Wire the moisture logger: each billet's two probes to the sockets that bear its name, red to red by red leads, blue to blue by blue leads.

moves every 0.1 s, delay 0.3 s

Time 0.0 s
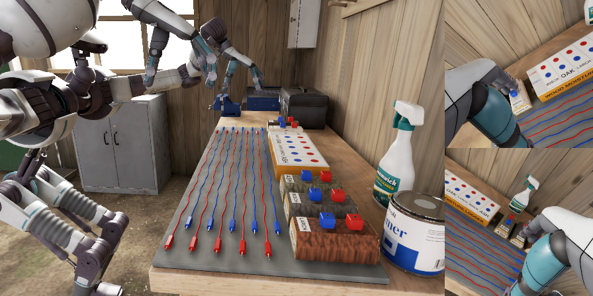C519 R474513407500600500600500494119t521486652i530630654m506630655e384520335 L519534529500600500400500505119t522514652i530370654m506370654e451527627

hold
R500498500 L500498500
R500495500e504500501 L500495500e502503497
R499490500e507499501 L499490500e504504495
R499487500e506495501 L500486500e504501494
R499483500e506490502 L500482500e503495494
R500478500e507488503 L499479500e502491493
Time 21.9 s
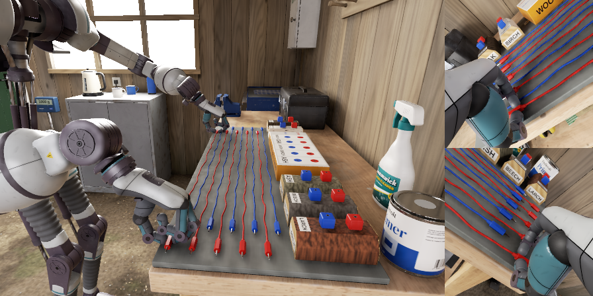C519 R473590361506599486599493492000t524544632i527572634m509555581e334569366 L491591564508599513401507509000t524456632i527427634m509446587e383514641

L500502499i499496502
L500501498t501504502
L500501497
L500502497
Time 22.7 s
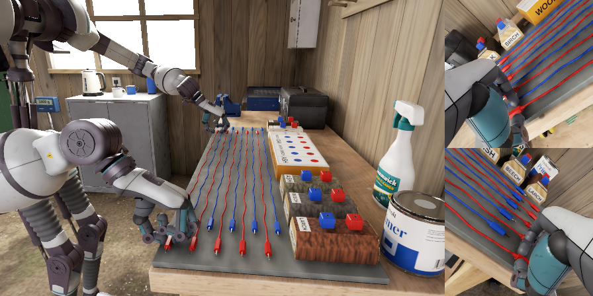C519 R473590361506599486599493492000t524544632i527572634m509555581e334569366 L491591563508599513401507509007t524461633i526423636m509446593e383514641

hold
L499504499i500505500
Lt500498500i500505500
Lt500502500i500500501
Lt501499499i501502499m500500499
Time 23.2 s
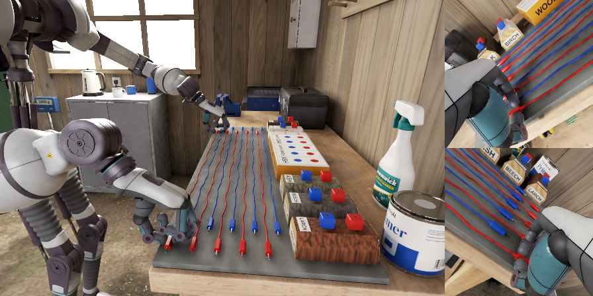C519 R473590361506599486599493492000t524544632i527572634m509555581e334569366 L492591563508599513401507509000t524456633i527426635m509446593e383515641

Lt501498499i501503499m500501496
hold
Lm500500496
Lm500500496
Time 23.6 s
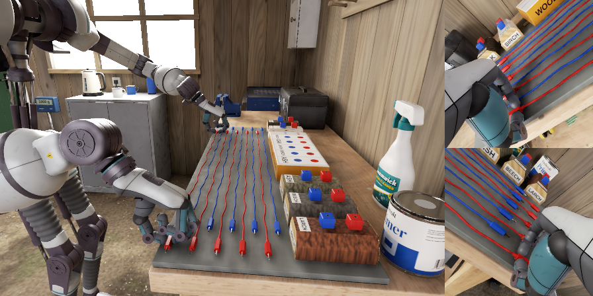C519 R473590361506599486599493492000t524544632i527572634m509555581e334569366 L491591563508599513401507509000t524456633i527428634m509446592e383515641

Lm500500496
hold
Rt501503499m500500502 Lm500499497
Rm500500504 Lm500499500
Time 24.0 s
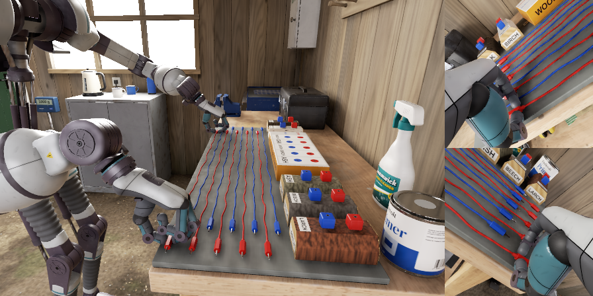C519 R473590361506599486599493492000t524544632i527572634m509555581e334569366 L491591563508599513401507509000t524456633i528428635m509446586e383515641

Rm500499505 Lm500500502
R501501500m500499505 L500502499m500500503
R501499500 L500500499m500500503
R500495500m500500502 L499496500i500503499
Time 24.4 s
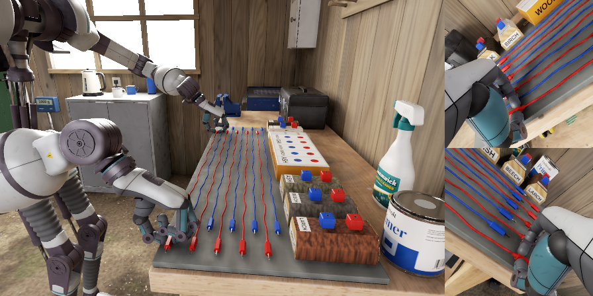C519 R473590361506599486599493492000t524544632i527572634m509555585e334569366 L491591563508599513401507509000t524456633i528428635m509445585e383515641

R501489502 L500490497e503494502
R502482504i500497499 L501482491t500497499i500503499m500500501
R506476507502501499500t500503499i500496499 L502476482498499499500t500496499i500504499
R513468510507504496500 L507470471494496497500t501496498
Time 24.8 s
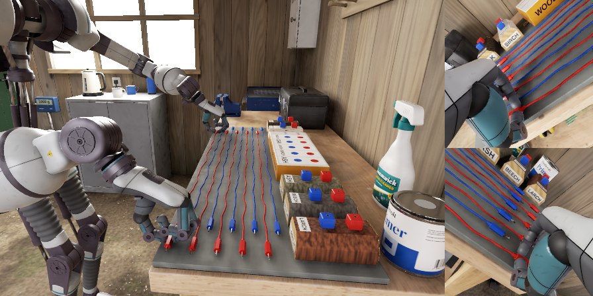C519 R473588362506599486599493492000t525545632i527572635m509554588e335568365 L491589562508599513401507509000t524456633i527429635m509446588e384513641

R518467512511506494500t501504499i501495498m500500499 L511470464489493496500t501495498i501505498m500500499
R522471513513507493500t501505498m500500498 L515473459486492495500t501494498i501506497
R525474512514508493500t501506498i501494497m500500497 L518476458486491494500e517519480
R527478513514508493500m500500497 L519480457486491494500t501494497i502507496m500500499e519522476
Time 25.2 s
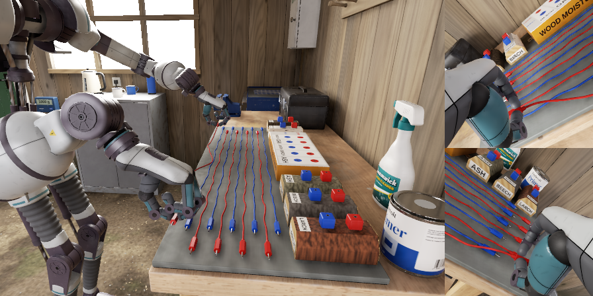C519 R478575366511599495598489486000t524545632i527571635m509554588e342569367 L494576550512599505401512503000t524455633i527429635m509446588e388516638

R529481512514508492500t500507497i501493496m500500497 L521482456485491494500t501493497i502508496e519526473
R529486512514508492500t501507497m500501497 L521487455485491494500t501492497m500500499e518530470
R530484512514508492500t501508497i502492496 L523486455485490493500e518530466
R531485512514508492500t501508496i502491495 L524487456485490493500t501492496i501509495m500500499e517530463
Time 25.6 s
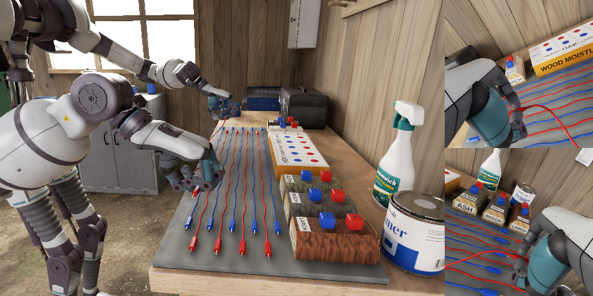C519 R492564373523596516593482469000t525546633i527571635m509554584e353572376 L504566528522596483403519484000t524454633i528430636m509446587e396525628

R531489511514508492500t501509496 L524491456485491493500e515532460
R532491511513508491500i502490495 L524493456485491493500t501491495i501511494m500500499e514532457
R532490511513508491500t501510495 L525493456485490493500e513531454
R532493512514508492500i501489494 L525496456485490493500e511529451
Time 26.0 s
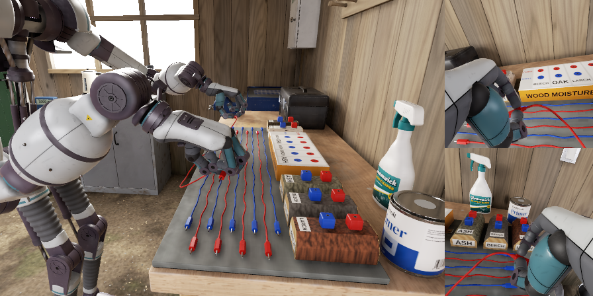C519 R504558378535589531588481456000t525546633i528571635m509555582e365574387 L514561511533589468408523468000t524454633i527430636m509446586e404538612

R532495511514508492500t501511495m500500501 L525498457485490493500t501489495i502512493m500500499e509528449
R533495510513508491500i501488493e516500522 L526498458485490492500e507527448
R532498510513508492500t502512494i503488493e509498507 L526501460485490493500t502488494i503513492m500500498e505525447
R531500509514508492500i503487493e506497498 L525503461485490493500e503523446
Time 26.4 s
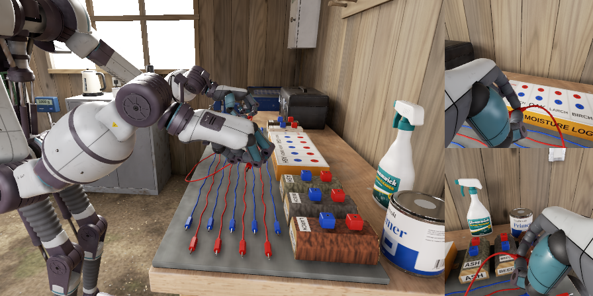C519 R521553384551574545579482441000t525546633i527571635m509555583e375575400 L528557489548574454417521448000t524454633i527430636m509446585e410550592

R531500508514509491500e505497497 L526502462485490492500t502487494i503514492e502520445
R530504508514509492500t501513493i502486492e508498506 L525505464485490493500e500517445
R530505508514508492500e509498509 L525507467485490493500t501486493i501514491m500500499e499514446
R529506507514508491500t501514492i501485491m500500499e508497506 L525509471485490493500e498511447
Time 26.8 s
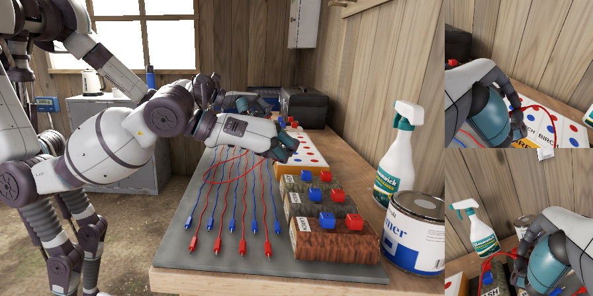C519 R533552388562559551570486430000t526546633i529571635m509555583e379574401 L538556474561560447426516434000t525454633i529430636m509446584e413559569

R526511505513508492500e506498505 L523514476486490493500t502485492i503516490e497509451
R523512503512508493500t501515491i500485490e507499507 L520515481487490493500e497506457
R518511502510507494500e506499508 L515513488489492494500
R511509501507505495500t501516491i500484490m500500499e503500506 L510511494492495496500t502484491i503517489m500499499
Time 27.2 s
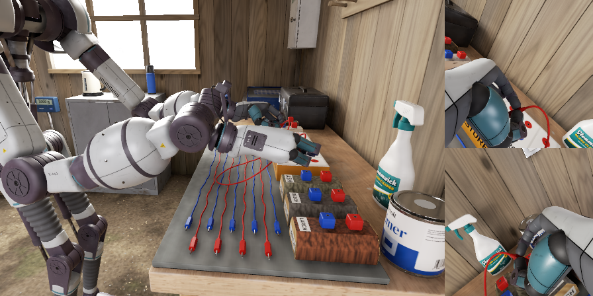C519 R548554392575538554559496420000t525546633i529570635m509555582e383573403 L551559460575539446439506421000t524454633i527430636m509446583e413564546

R504506501t503517490e500501503 L505508499496497498500t503483491m500499498
R501504501501501499500t504514493i495488493m500501497e499501501 Lt502486493i502515491m500499497
Rt505509496i500490494m500501497e500500501 Lt501490495i502511493m500500497
Ri501490494 L500500500500500500500m500500498
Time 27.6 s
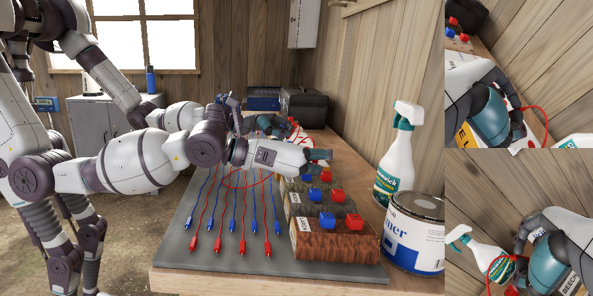C519 R552557392580529552555500416000t522547633i530570636m509555582e385572405 L555563457580530447445500417000t524454633i527430636m509445582e412565537

Rt503509496
Lt502491496
hold
hold
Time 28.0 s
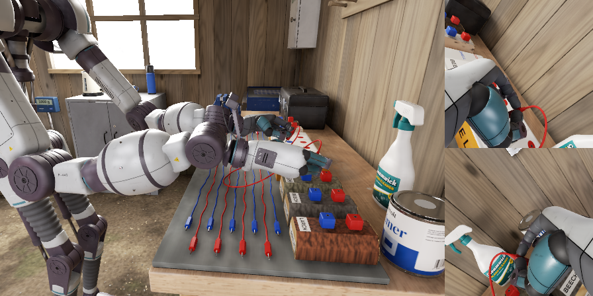C519 R552557392580529552554500416000t526546633i527571636m509556579e385572406 L555563457580530447445500417000t524454633i527430636m509445579e412565536

hold
hold
hold
hold
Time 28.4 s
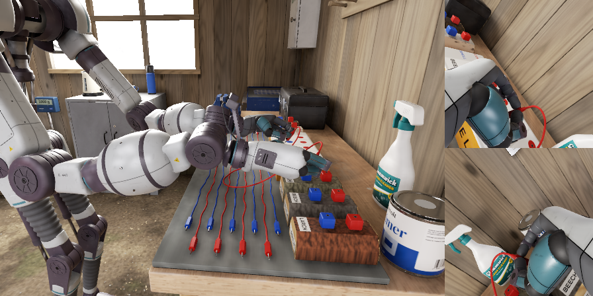C519 R552557392580529552554500416000t526546633i527570636m509556579e385572406 L555563457580530447445500417000t524454633i527430636m509445579e412565536

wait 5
R502500502 L503499497
R506499506e504497497 L507499492
R512499513501500499500e507495496 L513498485499500499500
R516499517e511494498 L517498479
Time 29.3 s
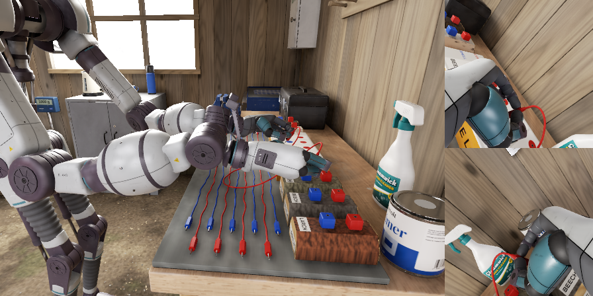C519 R553557393580529552554500416000t526546633i527570636m509556579e385572406 L556563457580530447445500417000t524454633i527430636m509445579e412565536

R519500520501500499500e513493503 L520499476499499498500t502490495i503512492
R520499521502500498500e516493511 L522500475498499498500t502487494i503514491
R520503522502500497500e516495518 L522502475497500497500t503485492i504516489e522475478
R520507522502500496500e515496521 L521505476497500497500t502483491i503518488e526470484
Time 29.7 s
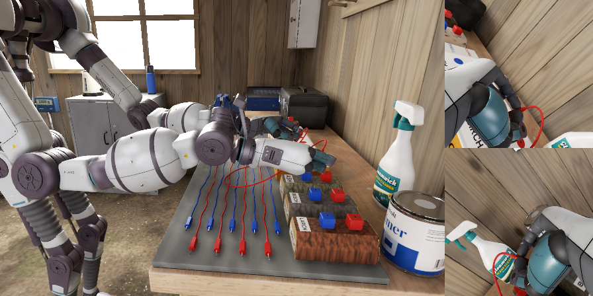C519 R559556399581527552554500416000t526546633i527570636m509556579e390570405 L562562449581527447445500416000t524454633i527430636m509445579e417560527

R517511518503500495500e512497518 L519510481497500496500t503481490i504520487e523472483
R513512513503501495500e508497514 L515512485497500495500t504479488i505522485
R506513506t500509496i502490494e504499508 L508513492e501492480
R501509503501500499500e501500504 L502509496e493503483
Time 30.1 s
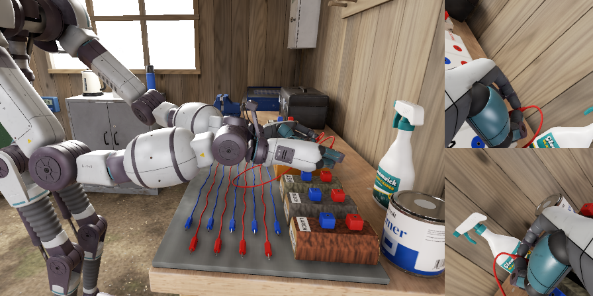C519 R567558408582520554555500416000t526546633i527570636m509556579e396567413 L572564439582520446445500416000t524454633i527430636m509445579e427548518

R499506500 L499508499e491506486
R499507500 L499508501e491506488
R500507500 L500506501e493504490
R501506500 L500506500e495503492
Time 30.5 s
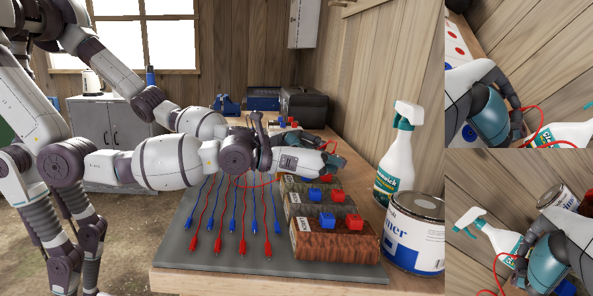C519 R569563410583517554554500416000t525546633i527570636m509556579e397567415 L574569437582518446445500416000t524454633i527430636m509445579e426547510

L500504500e497501495
Le499501498
Rt501511494i503488492
Rt501513493i503486491
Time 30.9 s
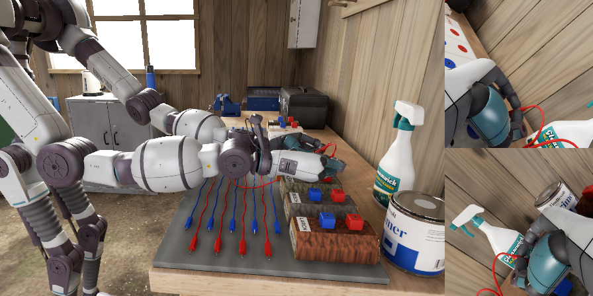C519 R569564410583517554554500416000t525546633i527570636m509556579e397567415 L574570437582518446445500416000t525454633i527430636m509445579e423548507

Rt501516492i503484489
Rt501518490i503482488
Rt502520489i504480486
Rt502521488i503479486
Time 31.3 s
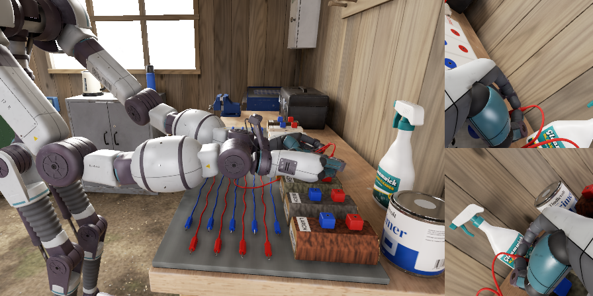C519 R569565410583517553554500416000t525546633i528570635m509556579e397567415 L574570437582518446445500416000t525454633i527430636m509445579e423548507

R503502499 L500503500
R503501499 L498503500
R505501499 L497503499e501502506
R506501499 L497501499e503500508
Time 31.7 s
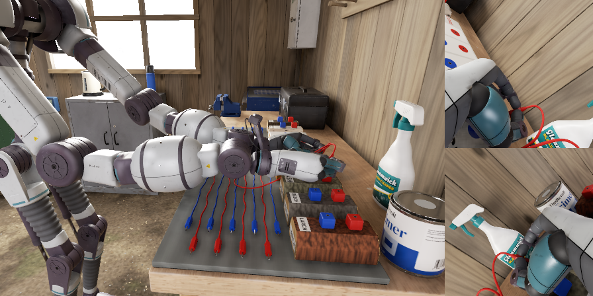C519 R569565410583517554554500416000t525547633i527570635m509556579e397567415 L574570437582518446445500416000t525454633i527430636m509445579e423548507

R506502499 L497502500e501501508
R503501499t501519490i504481487 L495502500e500502507
R501501499t502520489i505480486 L494502500e500503508
R500501499t502521488 L495502501e500503508
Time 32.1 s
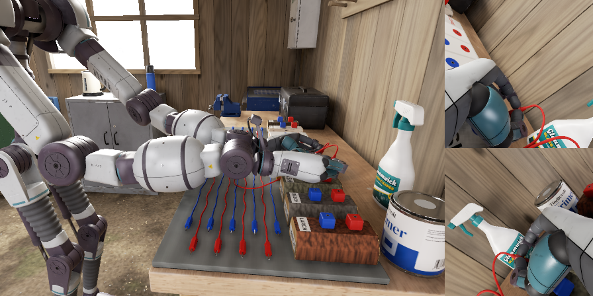C519 R571565410583518553554500416000t525546633i527570635m509556579e398566415 L572570437582518446445500416000t525454633i527430636m509445579e424549509

R499502500 L496503500t503480489i505522483e500503507
R497502500
R496502500
R494502499 L498503501
